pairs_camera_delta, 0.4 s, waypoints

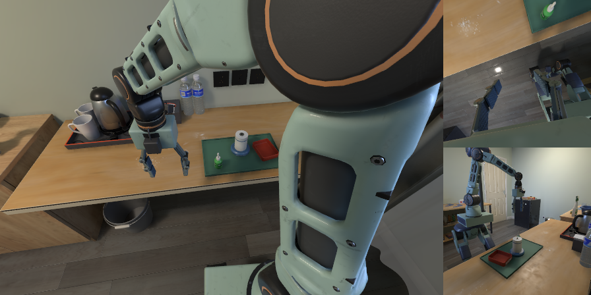R -159 68 552, 0 69 72, 100 -4 4, 86. Camera 649, 0 -69 -72

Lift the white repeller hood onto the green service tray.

position x=+110 y=-81 z=+94 grip=-8
